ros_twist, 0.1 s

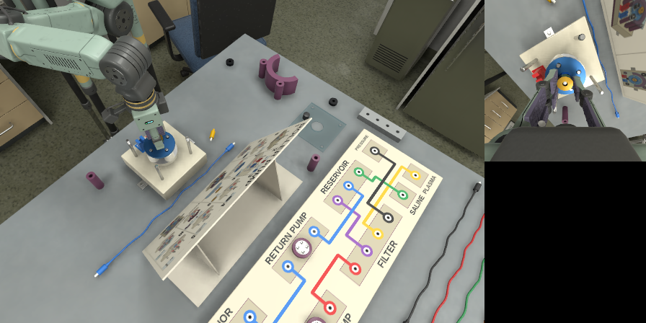R 681 -206 136, 0 0 -100, 89 -45 0, 26. Base. Camera 1098 -389 783, -29 37 -88, 75 66 3

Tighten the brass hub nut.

twist: {linear: {x: 0.000, y: 0.000, z: 0.000}, angular: {x: 0.00, y: 0.00, z: 0.00}}
gripper: {position: 0.000}
cmd_vel: {linear: {x: 0.000, y: 0.000}, angular: {z: 0.00}}
